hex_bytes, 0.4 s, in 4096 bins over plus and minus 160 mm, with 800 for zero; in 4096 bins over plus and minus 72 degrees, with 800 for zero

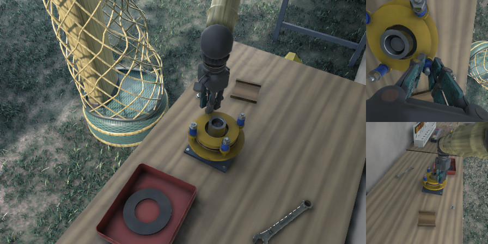R 84 686 643, 0 100 1, -58 -1 81, 19. Camera 815, 0 77 64, 100 0 0

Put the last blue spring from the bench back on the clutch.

8027FB800800800800B2F
